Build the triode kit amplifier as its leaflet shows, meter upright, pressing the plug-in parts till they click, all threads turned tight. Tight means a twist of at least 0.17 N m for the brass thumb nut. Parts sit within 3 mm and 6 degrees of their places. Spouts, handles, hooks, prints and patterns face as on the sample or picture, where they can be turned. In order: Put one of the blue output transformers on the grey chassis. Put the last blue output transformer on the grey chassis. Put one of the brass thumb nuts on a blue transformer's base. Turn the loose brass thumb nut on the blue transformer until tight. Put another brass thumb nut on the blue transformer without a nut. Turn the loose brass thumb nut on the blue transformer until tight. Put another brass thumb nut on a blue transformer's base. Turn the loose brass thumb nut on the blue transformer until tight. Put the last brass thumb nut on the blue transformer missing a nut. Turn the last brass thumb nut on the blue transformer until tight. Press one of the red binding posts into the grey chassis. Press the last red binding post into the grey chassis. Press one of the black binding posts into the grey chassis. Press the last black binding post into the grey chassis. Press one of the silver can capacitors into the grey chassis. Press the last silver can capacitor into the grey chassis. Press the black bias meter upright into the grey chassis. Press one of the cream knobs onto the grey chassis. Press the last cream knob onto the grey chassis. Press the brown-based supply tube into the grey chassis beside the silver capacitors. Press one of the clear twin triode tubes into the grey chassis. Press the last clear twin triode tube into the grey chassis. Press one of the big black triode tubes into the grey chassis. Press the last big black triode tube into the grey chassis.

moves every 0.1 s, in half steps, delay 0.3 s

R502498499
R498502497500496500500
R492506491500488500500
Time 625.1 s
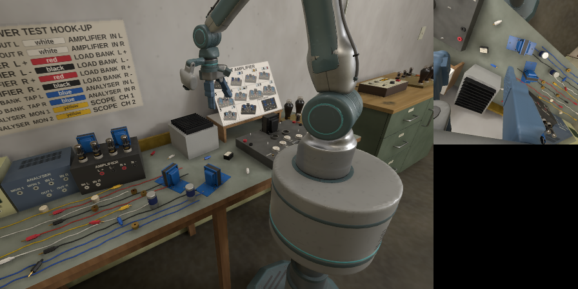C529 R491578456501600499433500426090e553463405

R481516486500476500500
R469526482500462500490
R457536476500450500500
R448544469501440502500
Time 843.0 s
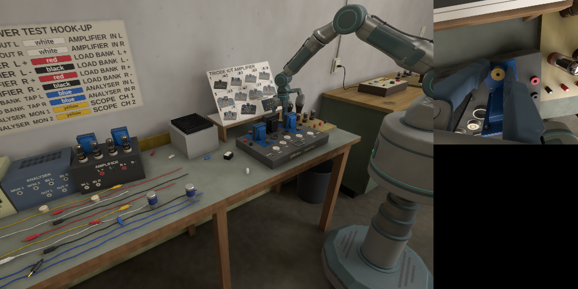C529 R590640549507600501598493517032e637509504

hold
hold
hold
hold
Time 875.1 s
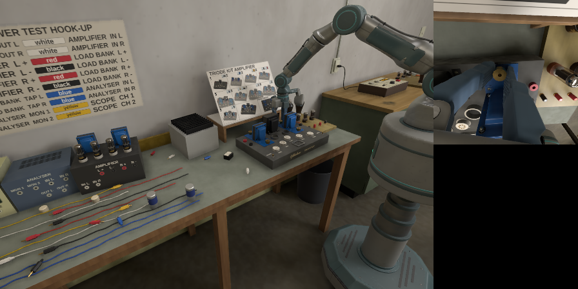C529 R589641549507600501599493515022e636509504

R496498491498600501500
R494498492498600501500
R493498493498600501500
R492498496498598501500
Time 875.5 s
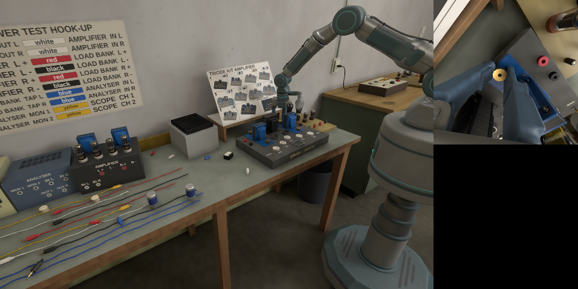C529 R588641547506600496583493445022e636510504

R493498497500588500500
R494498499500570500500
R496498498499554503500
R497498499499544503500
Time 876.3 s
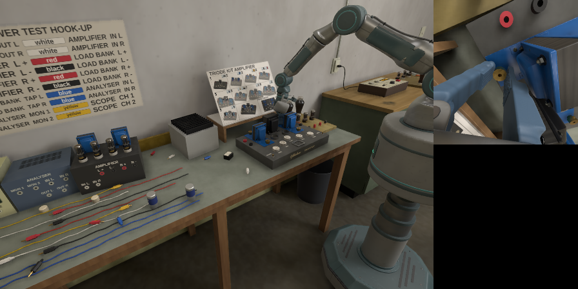C529 R585641545499600494486493401022e637509505

R500496500498530501500
hold
hold
hold
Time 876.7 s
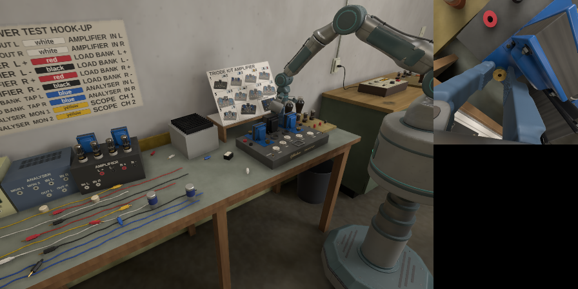C529 R585641545498600494460494408022e637509505

R502498499498502501511
hold
hold
hold
R502490499
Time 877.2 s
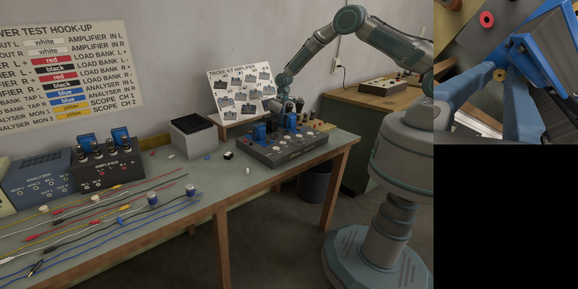C529 R584641545497600494457494410032e637509505

R501478497
R501458497
R502438496
R503420498500504500500
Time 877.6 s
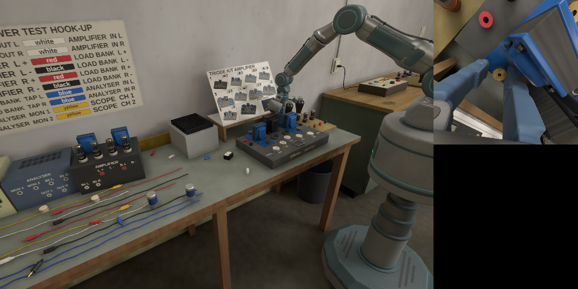C529 R584640545497600494457493410033e637509505

R509406499500508500500
R523408502500520500500
R542424506501538497500
R559450509501556497500
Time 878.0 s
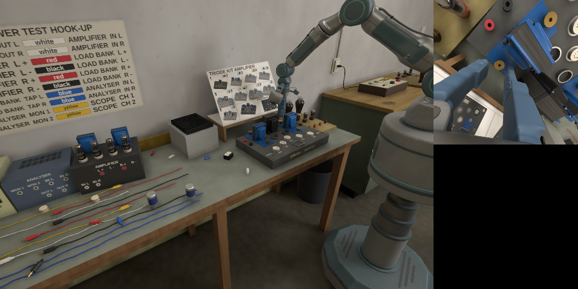C529 R585626545497600494455493411033e641502502

R570474511502566499500
R574494511502572499493
R577508511501574497500
R577518511501574497500
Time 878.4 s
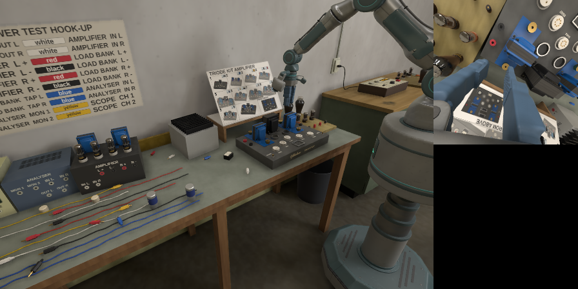C529 R594612547496600496429494430033e650490497

R576522509501572497500
R576526509501572497500
R574528511501572497500
R573530509501570497500
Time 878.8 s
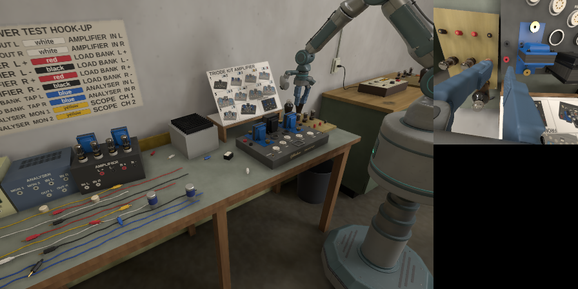C529 R610615550496600499403496477026e658485498

R573532509501570497500
R573534509499570498500
R573538509499570498500
R568542508499566498500
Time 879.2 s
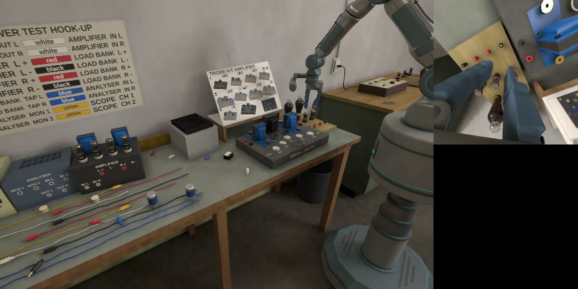C529 R626622552498600500405498530026e663485501

R561546505498558497500
R548546504501546497500
R532548501501530497500
R516542499502516499500
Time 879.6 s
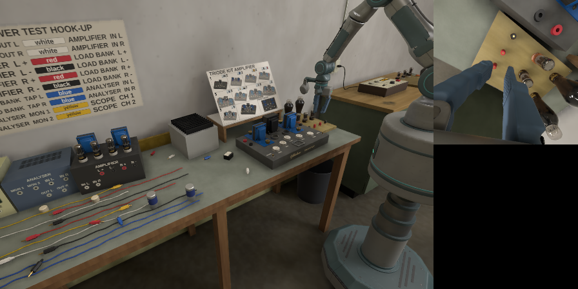C529 R641631554499600500431499573026e668487507

R506532498
R501518497500500500500
hold
hold
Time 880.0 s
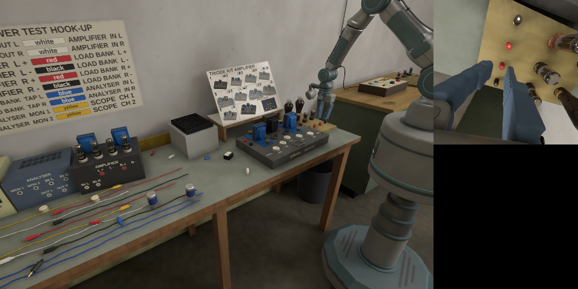C529 R647641555500600500447500585026e669493514

hold
hold
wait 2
R499498496
hold
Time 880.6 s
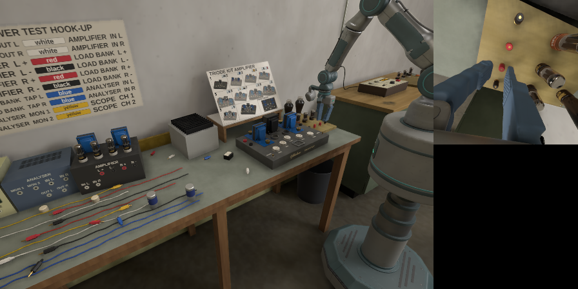C529 R647643555500600500447500585026e668494515

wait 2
R500502500
R501508502
R501518502
R502526499
R501526497
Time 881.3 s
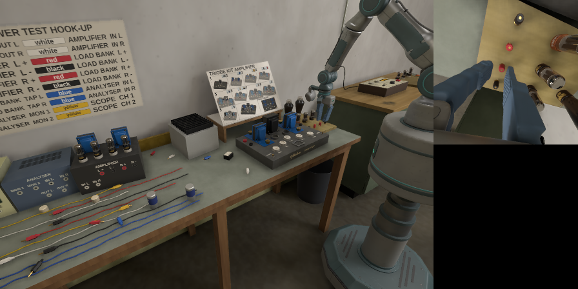C529 R647643555500600500447500585026e668495515

R499522496
R501516494
R504508492
R503502493
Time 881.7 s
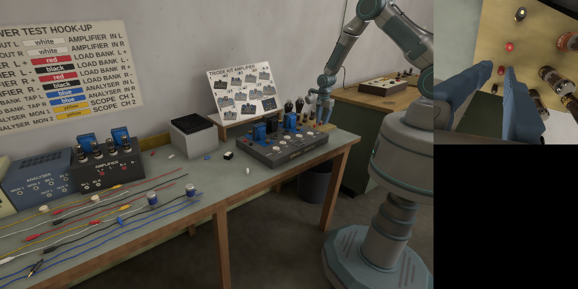C529 R647648556500600499447500585026e667499518

hold
hold
R502498496500500500496
hold
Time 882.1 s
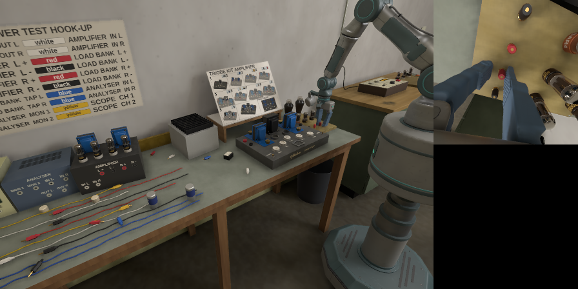C529 R647651555500600500447500585026e666500519

hold
hold
R501498494500500500478
hold
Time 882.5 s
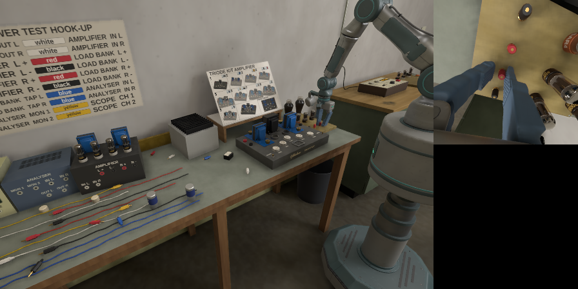C529 R647651555500600500447500585022e666500519

hold
hold
hold
hold
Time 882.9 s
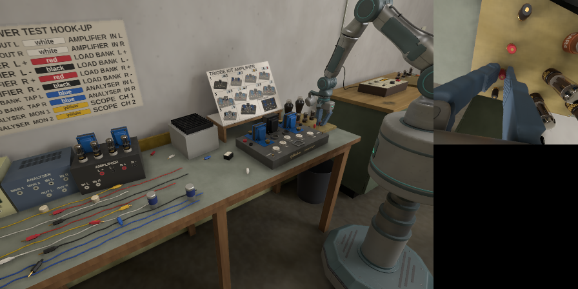C529 R647651555499600500447500585012e666500519

R501486494
R501470494
R501446494
R499424498
R493404500
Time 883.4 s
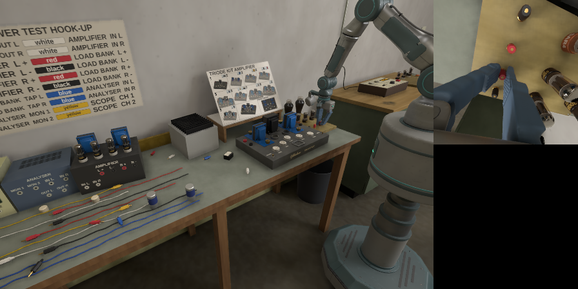C529 R647650555499600500447500585012e666499519

R486394500
R475392502503500501500
R466400503
R463418503503500501500
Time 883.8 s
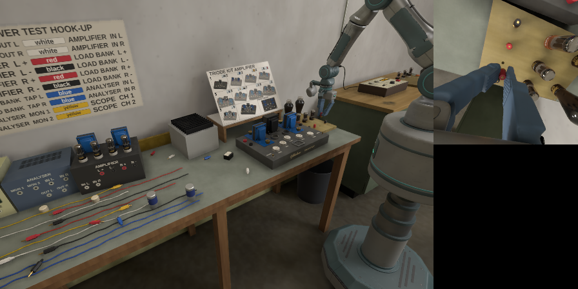C529 R647633555499600500447500585012e670489511

R465438502501500502500
R474456501501500502500
R484470501
R493486500
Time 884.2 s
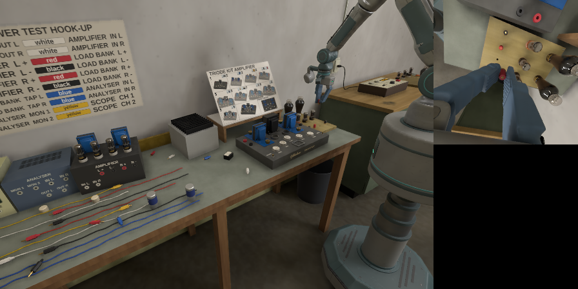C529 R640614555499600502447498585012e673479499

hold
R501498497
hold
hold
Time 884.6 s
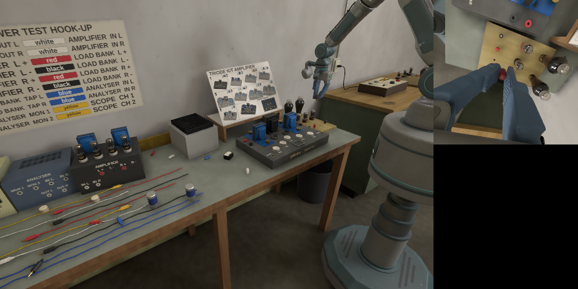C529 R636609556498600502447497585012e673477496

hold
B501502500
B503508500
B505516500
B508525500
B511533499
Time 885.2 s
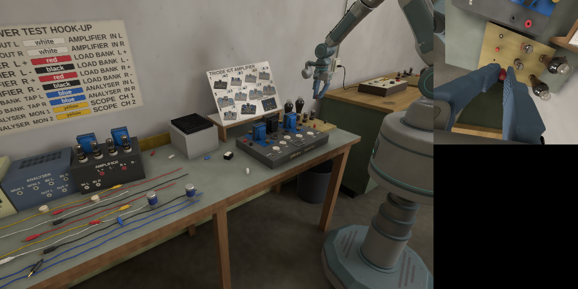C529 R636609556498600502447497585012e671477496

B514541499
B516548499
B518554500
B519558500
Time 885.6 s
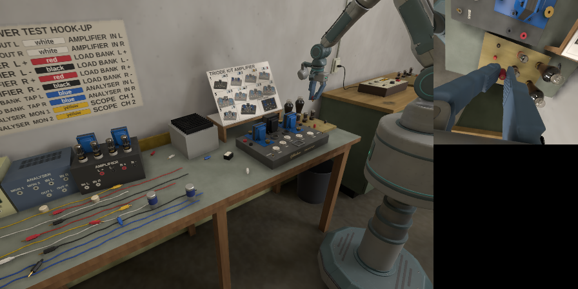C529 R627609551498600502447497585012e663477491

B520562499
B521565499
B522567499
B523567499
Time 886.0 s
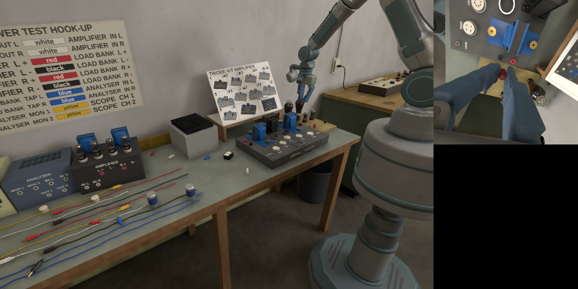C529 R607609539498600502447497585012e643477479

B522566499
B521564500
B520561500
B519557499
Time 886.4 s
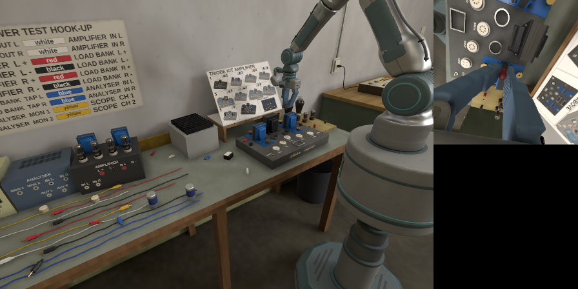C529 R578609523498600502447497585012e611477461

B517552499
B515545500
B513538500
B510530499
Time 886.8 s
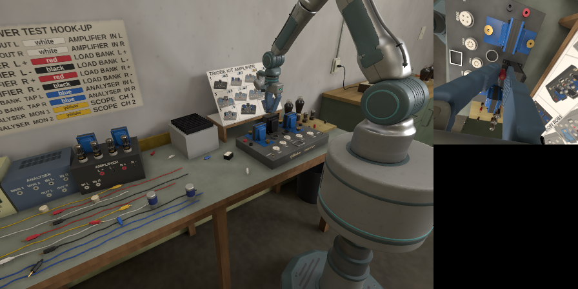C529 R557609511499600503448497585012e593477451

B507522499
B504514500
hold
hold
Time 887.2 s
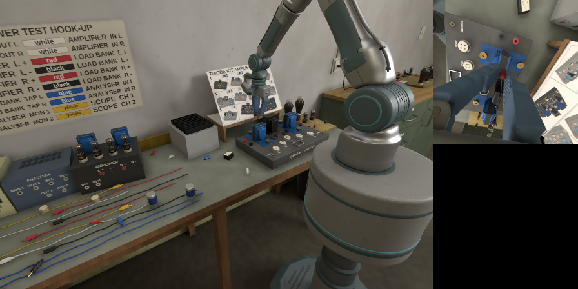C529 R542609502499600503448497585012e578477442

hold
hold
hold
R498498497
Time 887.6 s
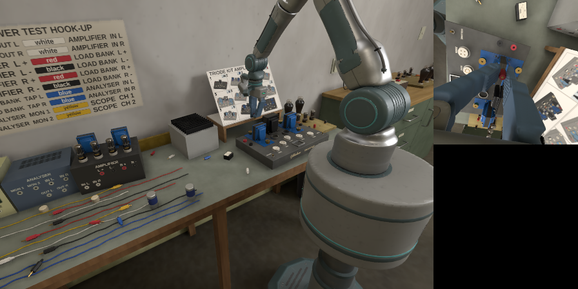C529 R539609500499600503448497585012e575477440

R491504497
R480510499501500502500
R461522499504498502500
R450536500505498504500
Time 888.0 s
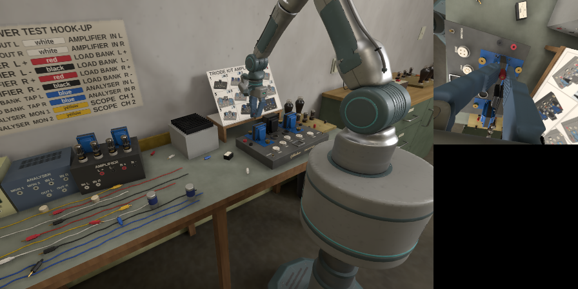C529 R539609500498600502448497585012e575477440

R451556499
R464568500504500502500
R479568497
R492558496
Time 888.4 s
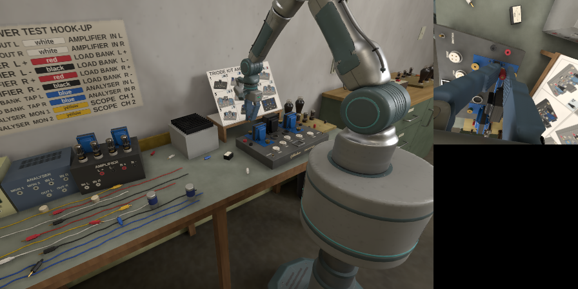C529 R531614501497600504447495585012e570481443

R499542498
R501526497
R501510497
hold
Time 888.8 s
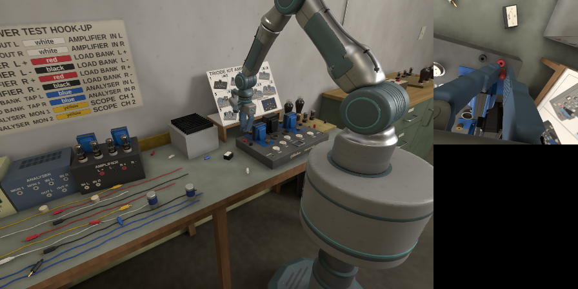C529 R526628501497600506447494585012e563489449

hold
R503504498
R505512497
R505514497
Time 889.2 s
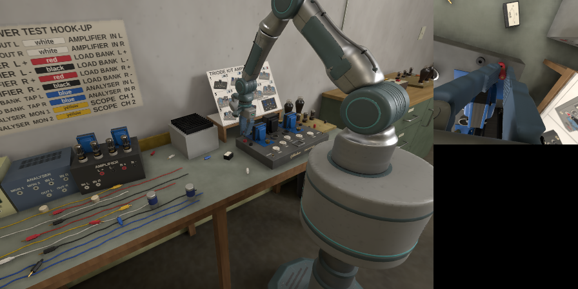C529 R526632501496600506447493585012e561491451

R502510496
R502506496
R501502497
hold
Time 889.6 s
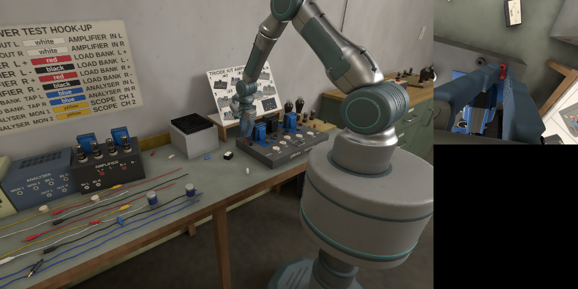C529 R527635501496600506447493585012e561493452

hold
hold
R501502497
R500506500
R500508500
